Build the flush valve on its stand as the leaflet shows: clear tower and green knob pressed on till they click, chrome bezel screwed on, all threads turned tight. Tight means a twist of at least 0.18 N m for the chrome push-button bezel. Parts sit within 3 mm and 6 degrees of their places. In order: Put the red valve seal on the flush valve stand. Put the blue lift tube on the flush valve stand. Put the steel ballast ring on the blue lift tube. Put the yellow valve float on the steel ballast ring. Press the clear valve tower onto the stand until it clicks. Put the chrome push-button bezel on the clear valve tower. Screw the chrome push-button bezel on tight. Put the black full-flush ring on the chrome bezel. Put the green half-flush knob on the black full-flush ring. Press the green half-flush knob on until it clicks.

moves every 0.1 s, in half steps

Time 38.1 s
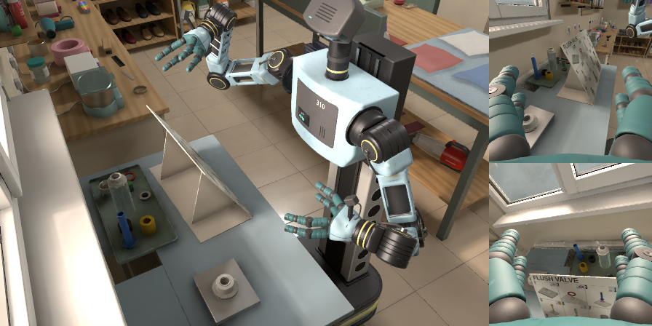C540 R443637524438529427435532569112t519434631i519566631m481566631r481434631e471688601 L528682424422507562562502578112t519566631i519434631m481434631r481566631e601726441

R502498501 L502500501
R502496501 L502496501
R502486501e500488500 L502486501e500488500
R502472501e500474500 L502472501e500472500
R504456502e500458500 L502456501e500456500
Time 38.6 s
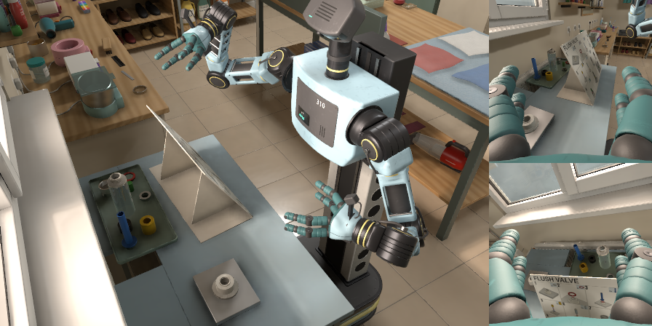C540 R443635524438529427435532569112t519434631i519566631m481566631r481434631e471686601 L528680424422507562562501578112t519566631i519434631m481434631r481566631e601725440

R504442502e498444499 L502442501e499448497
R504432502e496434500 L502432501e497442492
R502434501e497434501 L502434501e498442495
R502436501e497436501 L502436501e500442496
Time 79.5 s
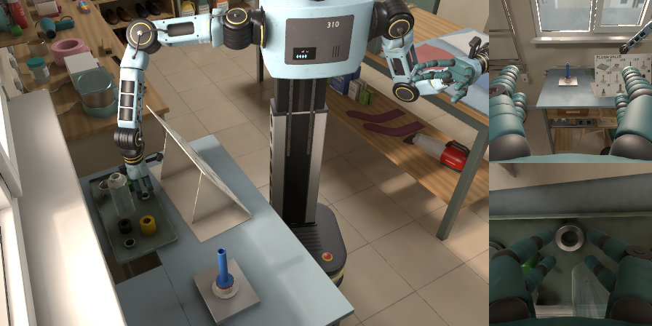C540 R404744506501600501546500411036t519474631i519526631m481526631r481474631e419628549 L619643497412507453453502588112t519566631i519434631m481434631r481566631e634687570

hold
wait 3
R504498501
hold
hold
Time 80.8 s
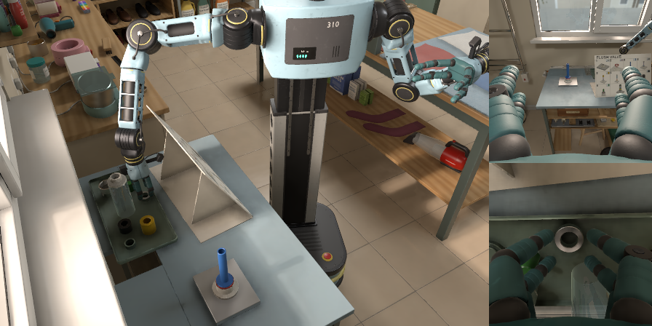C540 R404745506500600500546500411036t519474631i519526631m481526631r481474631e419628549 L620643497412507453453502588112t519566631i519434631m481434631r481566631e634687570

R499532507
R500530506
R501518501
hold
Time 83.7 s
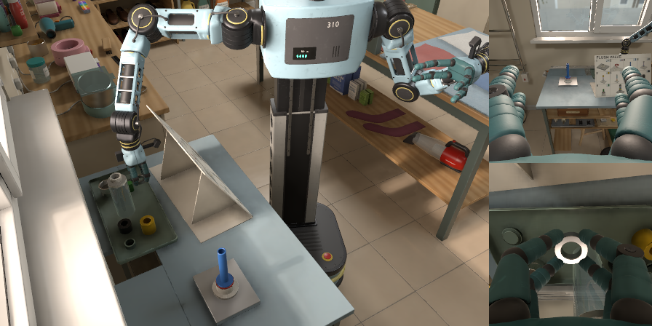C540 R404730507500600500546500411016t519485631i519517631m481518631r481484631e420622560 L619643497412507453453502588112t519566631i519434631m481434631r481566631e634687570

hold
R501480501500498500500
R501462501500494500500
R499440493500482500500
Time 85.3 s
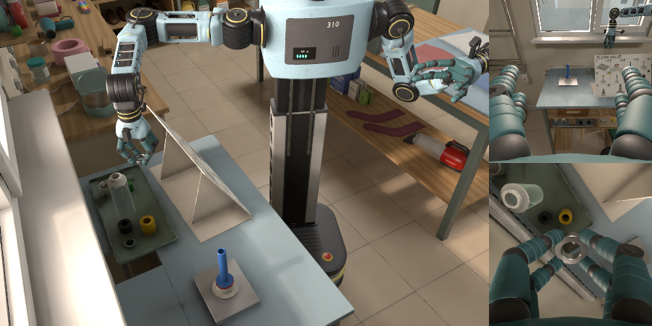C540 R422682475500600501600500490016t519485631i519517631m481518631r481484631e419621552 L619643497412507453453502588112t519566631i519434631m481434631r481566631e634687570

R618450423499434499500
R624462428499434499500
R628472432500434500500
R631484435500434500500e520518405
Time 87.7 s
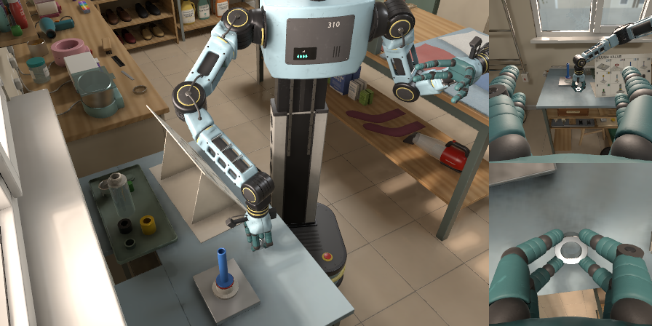C540 R500745449499600501469499595016t519485631i519517631m481518631r481484631e455654500 L620643497412507453453502588112t519566631i519434631m481434631r481566631e634687571

R496540504
R497528503
R497522503
Ri500485494
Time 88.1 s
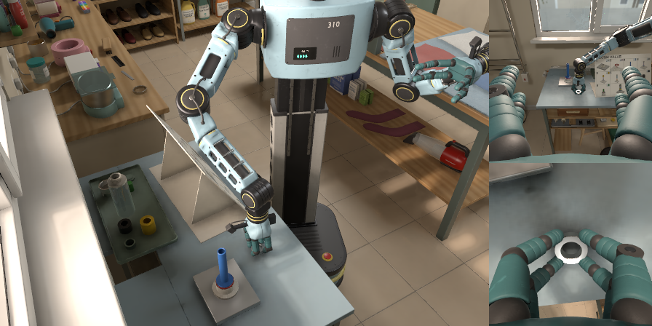C540 R500751449499600500469500595016t519485631i519517631m481518631r481484631e457657500 L620643497412507453453502588112t519566631i519434631m481434631r481566631e634687571

hold
hold
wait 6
R499500501t500504498i500493497m500494498r500506498
R499502501t501500500i500500501m500499500r500499500
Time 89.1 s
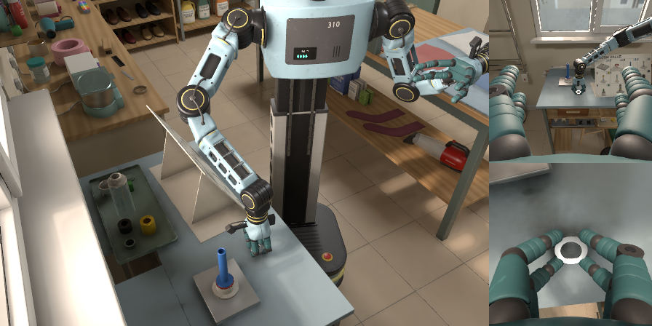C540 R499751449499600500469500595017t519484631i519517631m481518631r481483631e457658500 L620643497412507453453502588112t519566631i519434631m481434631r481566631e634687571

Rt500498500i500502500m500502500r500498500
Rt500496500i500504500m500504500r500496500
Rt499489500i500510500m500511500r500489500
R499500501t499480500i500519500m500519500r500480500
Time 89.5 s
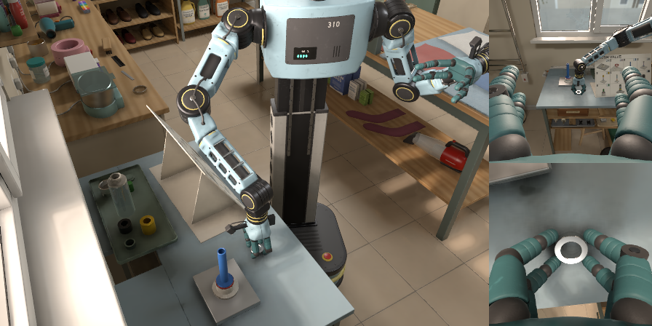C540 R499751449500600500469500595032t519476631i519524631m481525631r481478631e457658500 L620643497412507453453502588112t519566631i519434631m481434631r481566631e634687571

R499492501497498506500t500486500i500514500m500514500r500479499
R499484501496496513500t500493500r500482499
R500478503492492523500i500502500m500501500r500493500
R500478503489488531500m500499500r500502501
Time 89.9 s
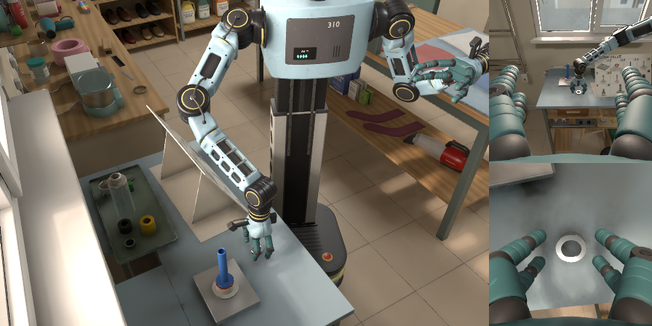C540 R499749449492600497466500594054t519465631i519535631m481536631r481459631e457657499 L620643497412507453453502589112t519566631i519434631m481434631r481566631e634687571

R500480503486484540500i500499500r500506501
R500482500483484543500
R500486500482482547500r500503500
R500488500479482547500
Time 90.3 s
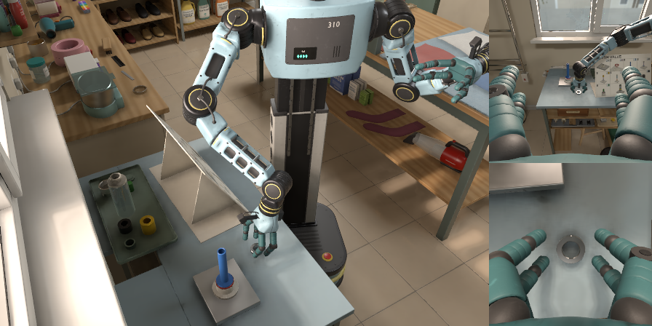C540 R498746449470594486458500591054t519465631i519535631m481535631r481465631e461656497 L620643497412507453453502588112t519566631i519434631m481434631r481566631e634687571

R499488501479482547500
R497490503478484545500
R497492503478484543500
R499494501478486537500
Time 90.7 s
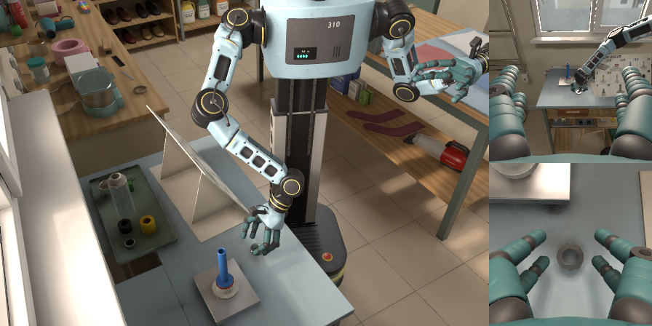C540 R498745448450582471449500586054t519465631i519535631m481535631r481465631e468657495 L620643497412507453453502588112t519566631i519434631m481434631r481566631e634687571

R499496501483488528500
R500496503487492521500
hold
R500498503
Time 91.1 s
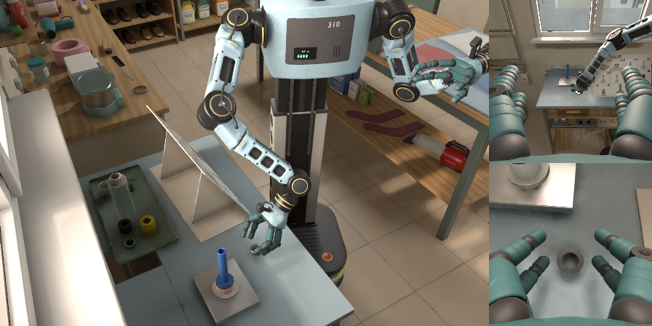C540 R498744448443573463446499584054t519465631i519535631m481535631r481465631e473658494 L620643497412507453453501588112t519566631i519434631m481434631r481566631e634687571

hold
hold
R499510501
R497518503
R497524503
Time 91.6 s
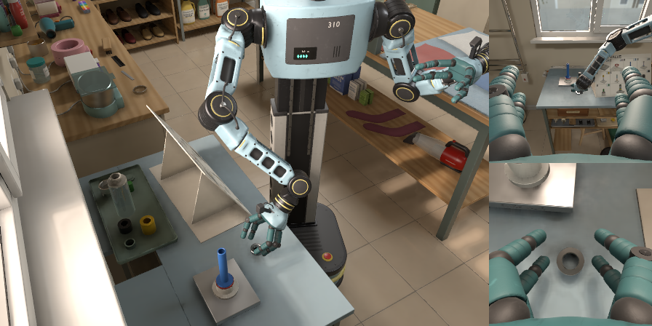C540 R498745448442573463446499584053t519465631i519535631m481535631r481465631e474659494 L620643497412507453453502588112t519566631i519434631m481434631r481566631e634687571

R497522503
R499516501
hold
hold
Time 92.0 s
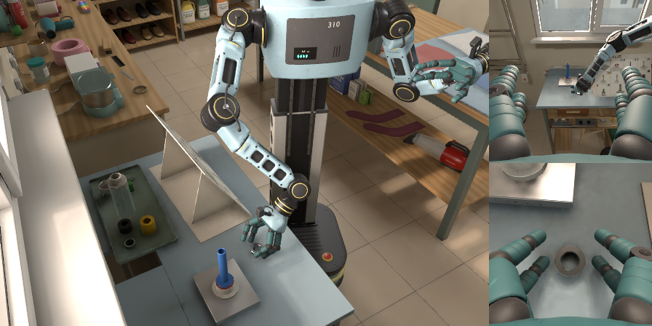C540 R498748448442573463446499584053t519465631i519535631m481535631r481465631e475661495 L620643497412507453453502588112t519566631i519434631m481434631r481566631e634687571

hold
Rt500506500i500494500m500494500r500506500
Rt500512500i500488500m500488500r500512500
Rt500512500i500488500m500488500r500512500
R497500503t500502499i500497499m500497499r500503499
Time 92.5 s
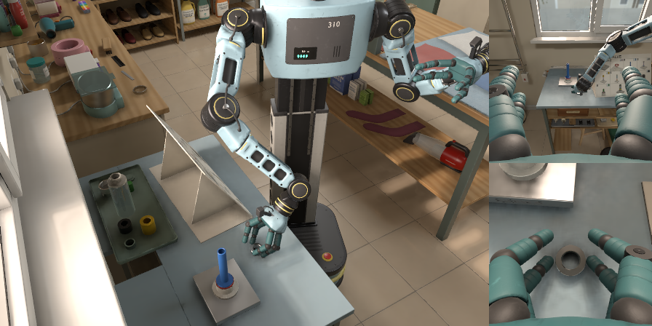C540 R498748448443573463446500584034t519475631i519526631m481526631r481472631e475661495 L620643497412507453453501588112t519566631i519434631m481434631r481566631e634687571

Rt500504499i500492498m500492498r500508498
Rt500506498i500489497m500488497r500513497
Rt500508498i500488497m500487497r500514497
hold
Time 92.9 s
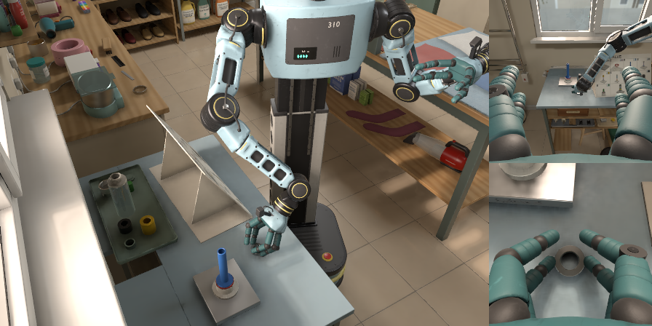C540 R498748448443573463446500584018t519481629i519516629m481524631r481474631e475661495 L620643497412507453453501588112t519566631i519434631m481434631r481566631e634687571

hold
hold
R499496501
R499482501
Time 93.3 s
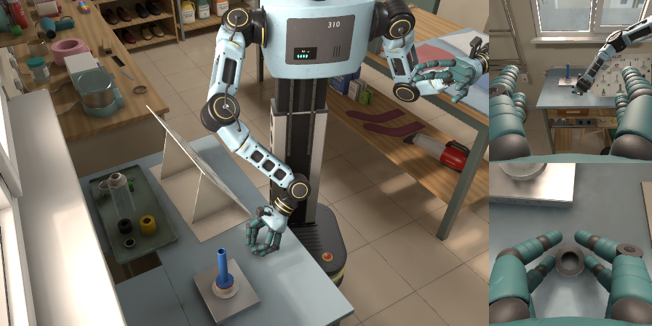C540 R498748448443573463445500584013t519484628i519512628m481524631r481474631e475661495 L620643497412507453453501588112t519566631i519434631m481434631r481566631e634687571

R499460496500498500500
R496432484500496500500
R488406469500492500500
R478388454500488500500
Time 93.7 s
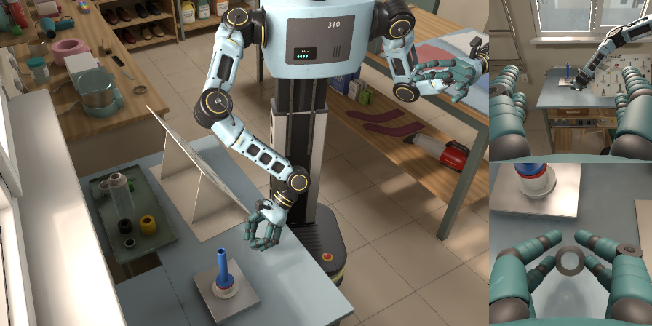C540 R497737445444573461443500582013t519484628i519512628m481524631r481474631e471656493 L620643497412507454453502589112t519566631i519434631m481434631r481566631e634687571

R471378441500484500500e448422485
R463376432500482500500
R457376427500478500500
R451380424499476501500
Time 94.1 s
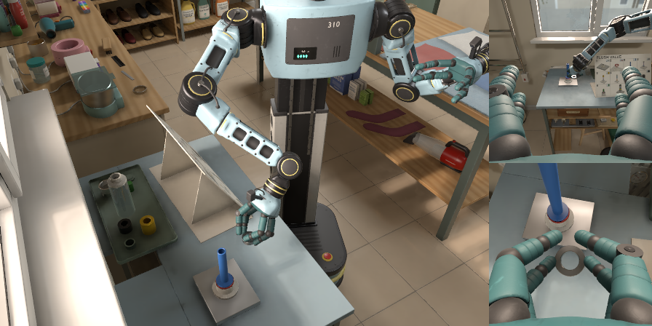C540 R491718434449573456434500575013t519484628i519512628m481524631r481474631e461643491 L620643497412507454453501589112t519566631i519434631m481434631r481566631e634687571

R448382421499472501500
R443390418499470501500
R440400419500466500500
R439428426500466500500
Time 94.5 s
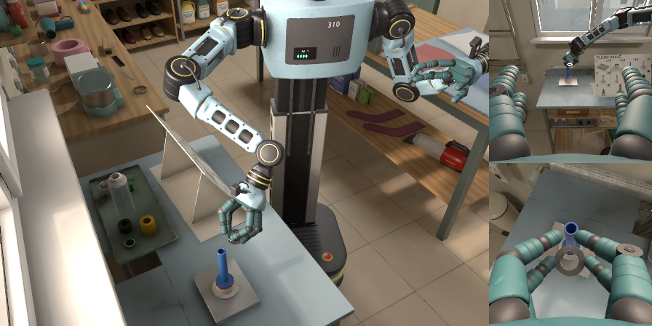C540 R483700420457573447422499563013t519484628i519512628m481524631r481474631e452633494 L620643497412507453453502589112t519566631i519434631m481434631r481566631e634687571

R443458435500470500500
R456494457499478499500
R472516478497486500500
R486522494
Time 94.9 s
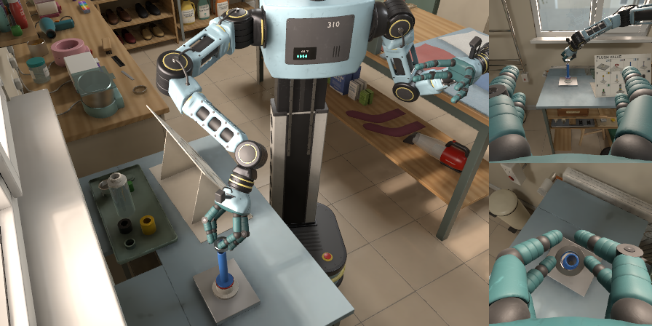C540 R476699413464573442415500553012t519484628i519512628m481524631r481474631e448631497 L620643497412507453453502588112t519566631i519434631m481434631r481566631e634687571

hold
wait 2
R500500503
hold
R499504501
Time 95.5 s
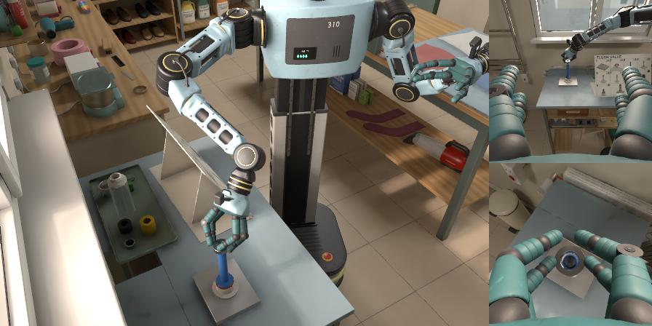C540 R476700413464573442415500553012t519484628i519512628m481524631r481474631e447632497 L620643497412507453453502588112t519566631i519434631m481434631r481566631e634687571

R500512503
R500520503
R500522503
R500530503
